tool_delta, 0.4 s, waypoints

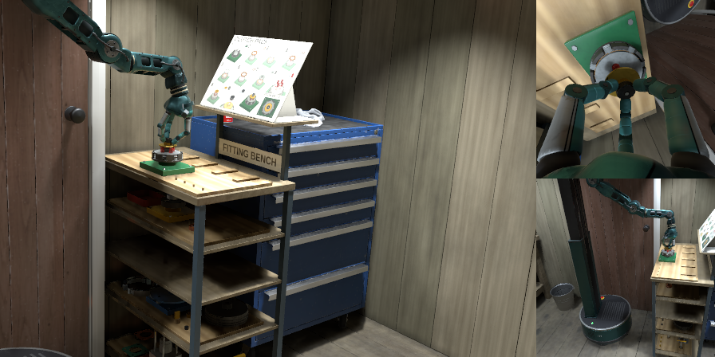R -316 429 2246, -29 96 5, -95 -29 14, 26, tips 0 -21 152, 19 11 152, -18 10 152. Base. Camera 1395, 1 24 97, 100 -6 0

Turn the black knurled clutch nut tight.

R501501500500466610483t500521489i475486484m524486484 B500500500
